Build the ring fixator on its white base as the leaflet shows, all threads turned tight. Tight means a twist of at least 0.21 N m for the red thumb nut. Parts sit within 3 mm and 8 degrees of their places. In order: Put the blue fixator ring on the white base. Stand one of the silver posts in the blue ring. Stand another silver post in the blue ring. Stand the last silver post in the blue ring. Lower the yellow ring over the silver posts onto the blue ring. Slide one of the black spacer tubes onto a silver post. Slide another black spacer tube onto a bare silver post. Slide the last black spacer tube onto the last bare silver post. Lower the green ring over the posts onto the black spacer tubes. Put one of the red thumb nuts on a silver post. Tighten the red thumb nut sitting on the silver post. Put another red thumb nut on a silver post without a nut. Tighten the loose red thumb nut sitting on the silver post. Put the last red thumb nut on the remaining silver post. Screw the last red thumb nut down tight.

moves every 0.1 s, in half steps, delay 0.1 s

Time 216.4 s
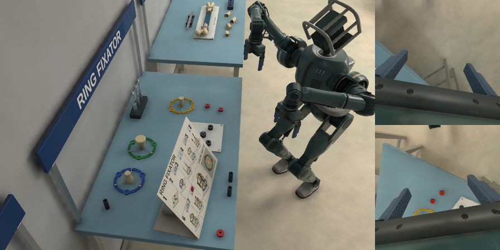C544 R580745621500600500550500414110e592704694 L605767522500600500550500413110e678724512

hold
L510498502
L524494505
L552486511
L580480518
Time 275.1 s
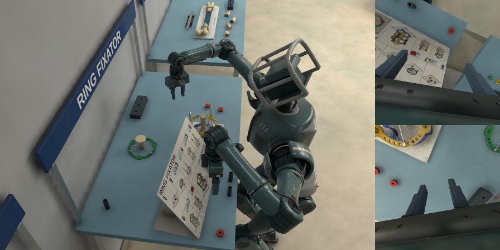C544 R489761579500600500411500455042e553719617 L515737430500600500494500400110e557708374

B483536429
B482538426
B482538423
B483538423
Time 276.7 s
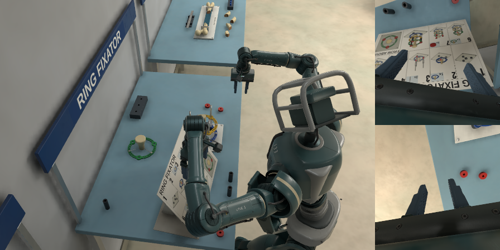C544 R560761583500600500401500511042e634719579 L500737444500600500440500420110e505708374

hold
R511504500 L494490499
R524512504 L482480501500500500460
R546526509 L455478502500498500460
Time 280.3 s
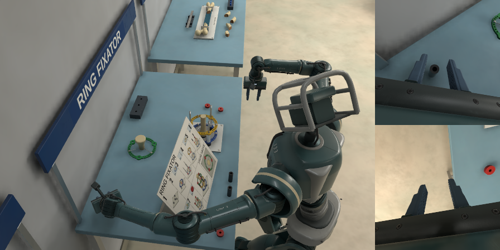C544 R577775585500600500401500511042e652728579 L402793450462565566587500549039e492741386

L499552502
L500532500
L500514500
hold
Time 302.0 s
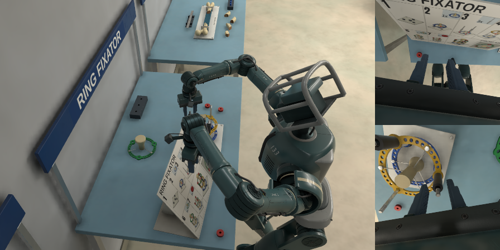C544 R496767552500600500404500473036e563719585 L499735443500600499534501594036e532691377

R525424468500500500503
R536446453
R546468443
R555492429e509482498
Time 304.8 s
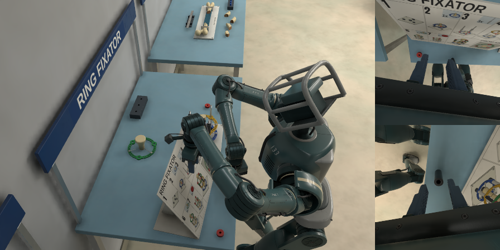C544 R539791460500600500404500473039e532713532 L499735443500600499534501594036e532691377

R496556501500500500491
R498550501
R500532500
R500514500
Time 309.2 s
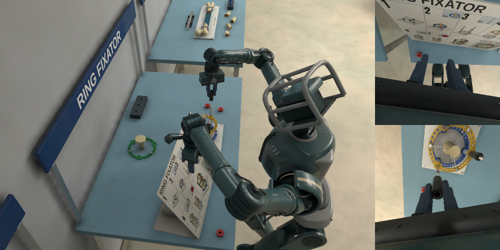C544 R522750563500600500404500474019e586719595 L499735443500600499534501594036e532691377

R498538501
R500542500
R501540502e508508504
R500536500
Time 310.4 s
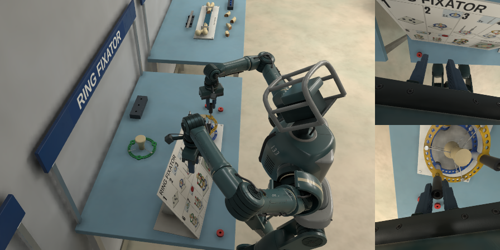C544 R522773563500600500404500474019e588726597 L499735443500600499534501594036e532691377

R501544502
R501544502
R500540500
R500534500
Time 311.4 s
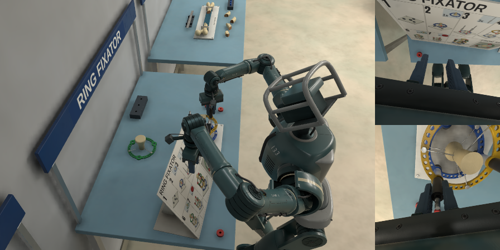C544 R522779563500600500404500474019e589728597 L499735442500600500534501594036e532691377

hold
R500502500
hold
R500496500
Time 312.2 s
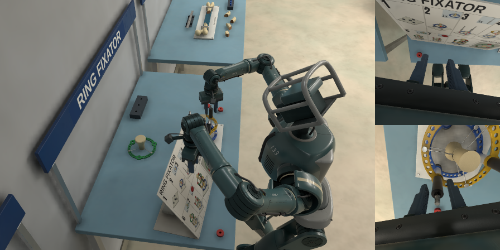C544 R522775564500600500404500474036e588726597 L499735443500600499534501594036e533691377

R484406493490528498500e482464489
R473410486482552497538
R460428484479560500500
R446450483479560502500
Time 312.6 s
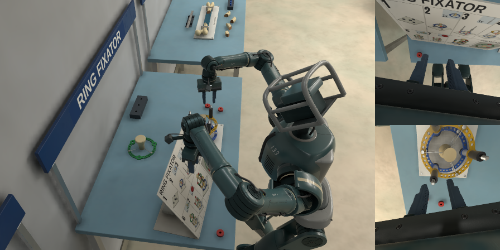C544 R517756562501600491400500499042e583719594 L499735443500600499534501594036e532691377

R429476479478562505500
R413498474477564507500
R400514472478566511500
R396522470480568514500e466498484
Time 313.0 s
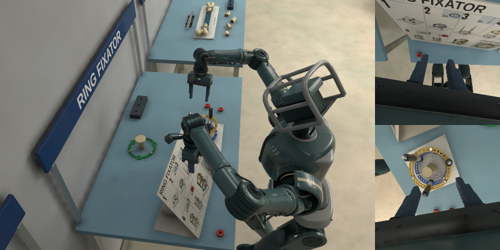C544 R501752557490597477410501543074e575718591 L499735443500600499534501594036e533691377

R393528470482566516500e465498483
R395530471486560517500
R396534473489554518500
R396536473491550518500
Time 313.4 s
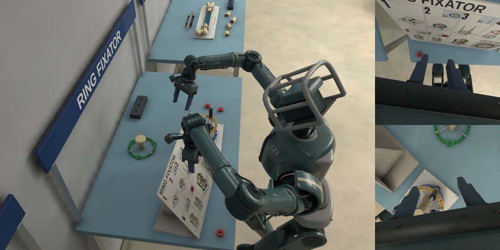C544 R479757550468591475439501579074e566718586 L499735443500600499534501594036e532691377

R397536472493544516500
R400536472494538515500
R402540471496534514500
R402542471498530513500e435508439
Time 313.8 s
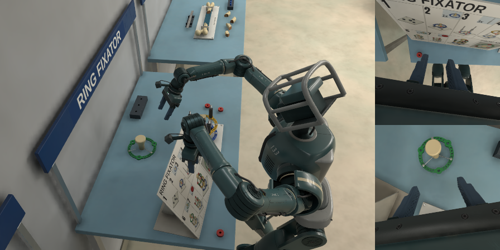C544 R457765544452586482467501594074e553720577 L499735443500600499534501594036e532691377

R405542468499524511500
R411544466502518509500
R422552461502512506500
R436554462501508504500
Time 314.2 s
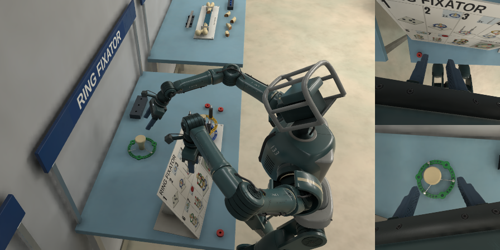C544 R438774537445583490483501598074e539725561 L499735443500600499534501594036e532691377

R460544468
R481532477
R494516490
hold
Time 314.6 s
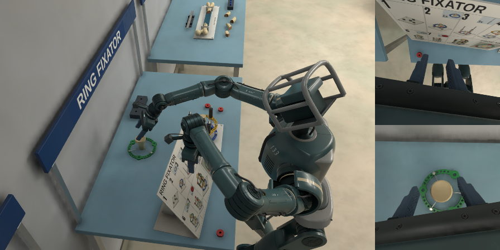C544 R431782531444582491485500599074e534730554 L499735443500600499534501594036e532691377

R500500500
hold
R501502502
R501512504
R500526506
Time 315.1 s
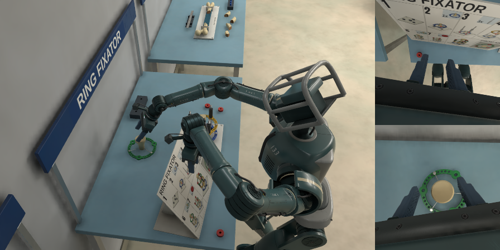C544 R431783531443582491485500599074e534730554 L499735443500600499534501594036e532691377

R500546506
R500560503500500500490
R498550501
R500532500
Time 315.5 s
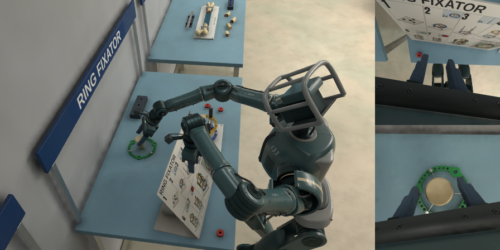C544 R430794532443582491485500599064e534736554 L499735443500600499534501594036e532691377

hold
R501504502
hold
R500500500500500500460
R500500500500500500460
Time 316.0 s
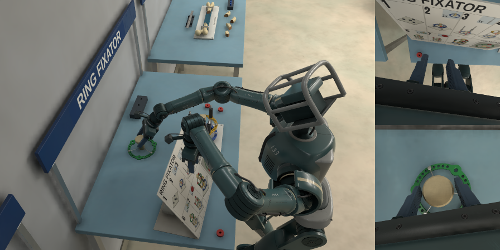C544 R431795532443582491485500599064e534737554 L499735443500600499534501594036e532691377

R500500500500500500460
R500500500500500500460
R500500500500500500490
R500500500500500500490
R500500500500500500490
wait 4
R500486500
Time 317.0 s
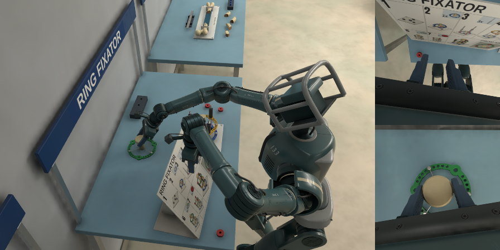C544 R431795532443582491485500599053e534737554 L499735443500600499534501594036e532691377

R500468500
R500436500
R502412499
R506396500500496500500
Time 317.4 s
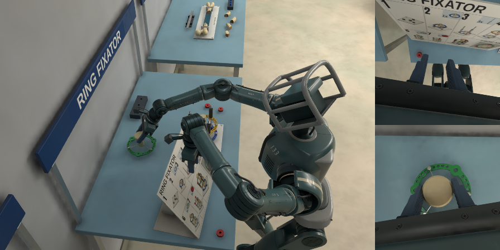C544 R431781532443582491485500599053e535731555 L499735443500600499534501594036e532691377

R513394500500490500500
R527400504500488500500
R541408508500488500500
R556420510500486500500
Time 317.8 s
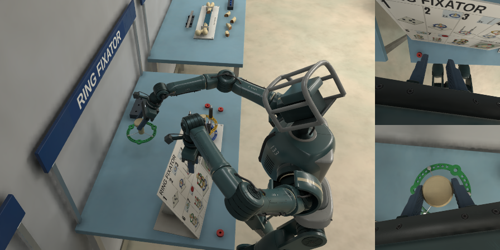C544 R436762533444582487478500597053e539721560 L499735443500600499534501594036e532691377

R568432516500484500500
R582448520500484500500e567468569
R593460520500482500500e574476571
R601472520499482498500e579490572
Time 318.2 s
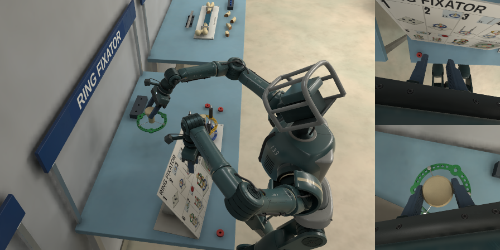C544 R453750537445582481466499594053e553714574 L499735443500600499534500594036e532691377

R603480523499482498500e578500567
R603484523499482498500
R605484521500482500500
R605484521500482500500
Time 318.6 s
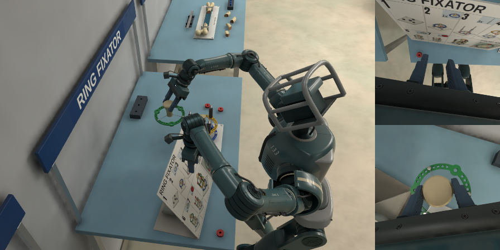C544 R475746541448582474454499589053e570715588 L499735443500600499534501594036e532691377

R606484523502482499500
R604488524500484497500
R603492523499486498500
R596500521499488498500
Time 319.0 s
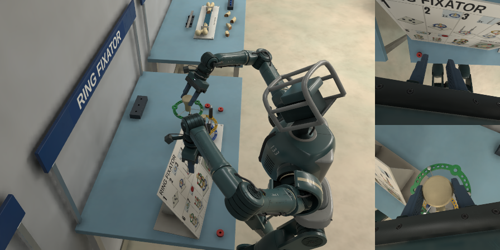C544 R497743546452582469444499583053e588721596 L499735443500600499534500594036e532691377

R581508518500490500500
R553516513499492498500
R528520505
R511514501
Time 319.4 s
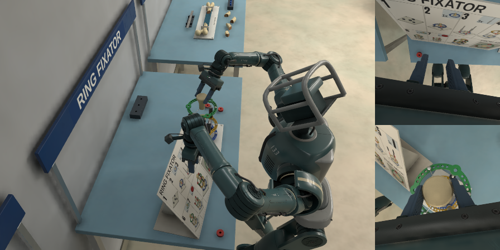C544 R509746549454582466440499580053e598727599 L499735443500600499534501594036e532691377

hold
hold
hold
R500512500501498502500
R499522498
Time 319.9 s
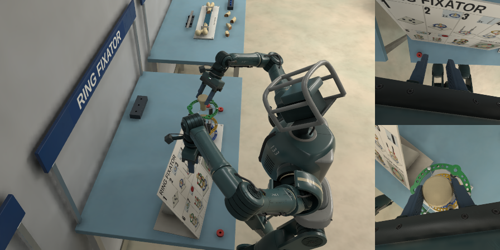C544 R510747549454582466439499580053e599728599 L499735443500600499534501594036e532691377

R500528500
R500528500502500499500
R502530499
R500532500
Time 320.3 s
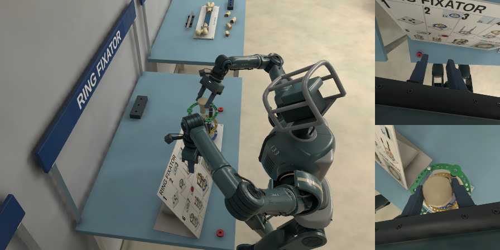C544 R510753549454582466439498579053e600729599 L499735443500600499534501594036e532691377

R500528500
R500518500
R500510500
R500506500
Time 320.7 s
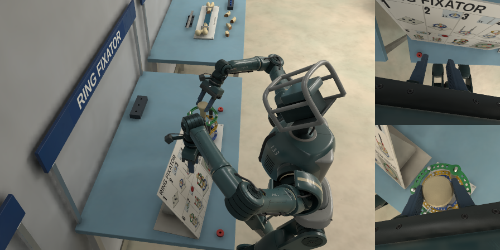C544 R510757549454582466439499579053e601731599 L499735443500600499534501594036e532691377

hold
hold
R500506500500500500516
hold
hold
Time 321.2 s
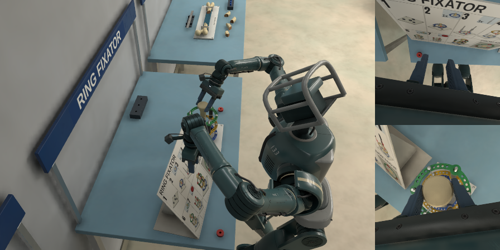C544 R510758549454582465439500579061e601731599 L499735443500600499534501594036e532691377

R500500500503500500500
R500490500
R500476500e499486498
R503458503
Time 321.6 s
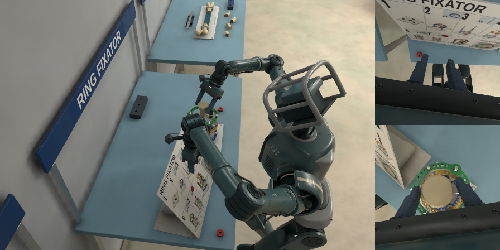C544 R509756549454582466439499579069e600730599 L499735443500600499534501594036e532691377

R508446509502496499500
R514454520502490496480
R523478533505482493500
R533510551509474489500
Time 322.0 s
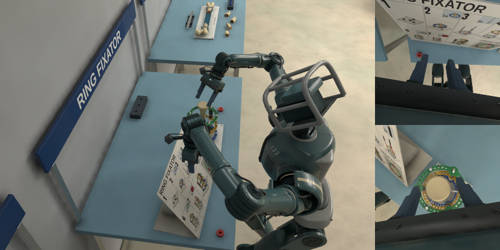C544 R512747552457583465435499576064e601728599 L499735443500600499534501594036e533691377

R544540567512464487500
R548560578515458484500
R544572583518454484500
R534576584522454486500
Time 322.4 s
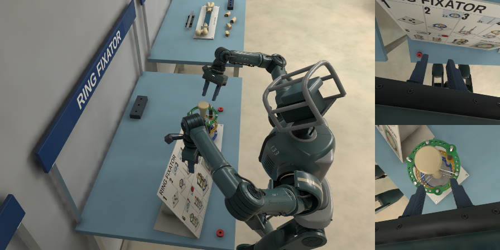C544 R521756567475590465417499556049e604732600 L499735443500600499534501594036e533691377

R526576586522454489500
R514574588523452491500
R504574591525452492500
R491574591525452495500e472494498
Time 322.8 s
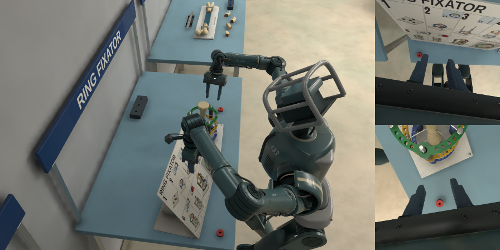C544 R525772585493596474403499524049e602734600 L499735443500600499534501594036e533691377

R483574591524452498500e466492497
R479574586526454499500
R479578578525456502500
R482570560521462503500
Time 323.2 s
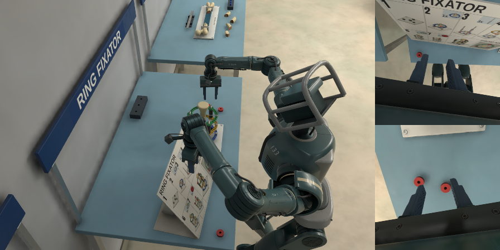C544 R522789604501600491400500490049e595733599 L499735443500600499534501594036e533691377

R489552536515474503500
R493532516510484502500
hold
hold
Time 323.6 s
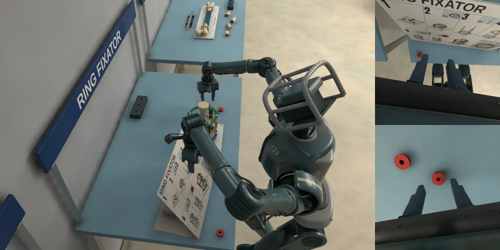C544 R520799611501600500404501473049e593734599 L499735443500600499534501594036e533691377

hold
hold
R499508498
R497520497500500503500
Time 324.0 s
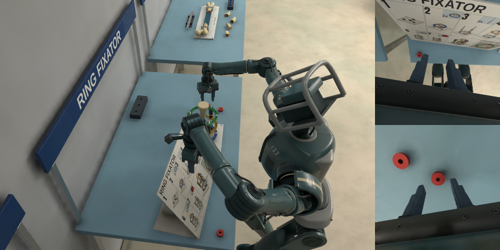C544 R520799611500600500404500473049e593735599 L499735443500600499534501594036e532691377

R499532496
R500538497500502500491
R499532498
R497522500
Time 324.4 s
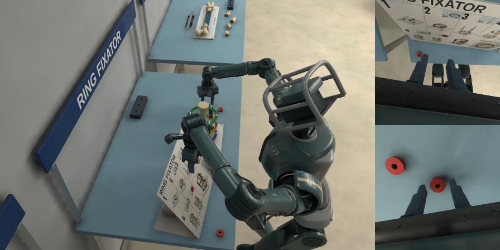C544 R519806610500600500403500474040e593736599 L499735443500600499534501594036e533691377

R500510500
hold
hold
R500500500501500502460
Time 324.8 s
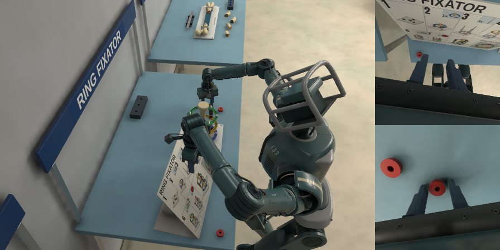C544 R519807610500600500403500474040e592736599 L499735443500600499534501594036e533691377

hold
hold
hold
hold
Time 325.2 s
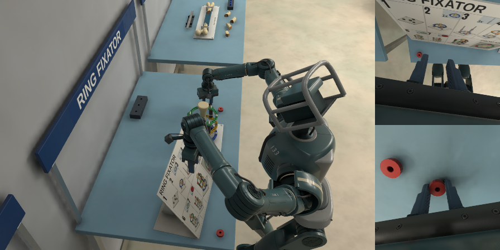C544 R519807610499600501403499474028e593736599 L499735443500600499534501594036e533691377

hold
R500484500
R499464498
R499434496500498500500
R501412489499492498500
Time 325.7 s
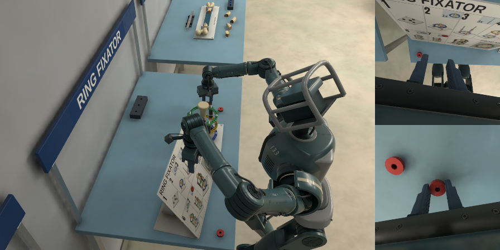C544 R519797610499600501404499473028e594735599 L499735443500600499534501594036e533691377

R502400477499470498500e507478499
R503398463500446500500e504474499
R503404448500434500500
R503414435499434498500
